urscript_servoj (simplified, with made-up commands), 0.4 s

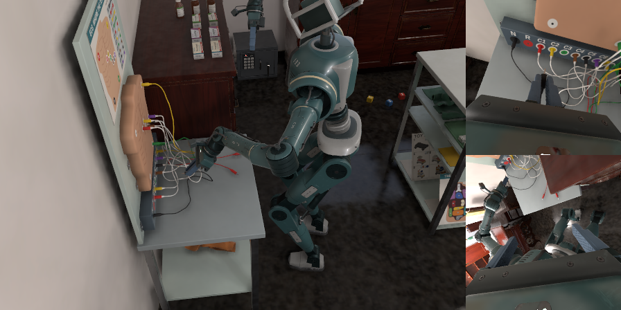R joints -25 131 53 120 -23 60 -142, 324 -87 1177, -5 60 -80, 17 -79 -59, 110. L joints 89 85 -108 123 37 -58 -103, 461 415 909, 63 22 -75, 34 -94 0, 11. Torso joints 381. Base. Camera -22 1460 2028, 21 -71 -68, -97 -24 -4
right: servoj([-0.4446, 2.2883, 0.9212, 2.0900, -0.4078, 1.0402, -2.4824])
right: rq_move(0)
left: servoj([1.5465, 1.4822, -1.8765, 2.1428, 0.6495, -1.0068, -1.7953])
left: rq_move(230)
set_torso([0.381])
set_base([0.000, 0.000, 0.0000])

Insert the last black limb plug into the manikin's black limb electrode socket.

right: servoj([-0.4447, 2.2872, 0.9204, 2.0920, -0.4084, 1.0390, -2.4828])
left: servoj([1.6182, 1.2910, -1.9352, 1.7908, 0.7641, -0.8570, -1.8917])
left: rq_move(255)
set_base([0.000, 0.000, 0.0002])
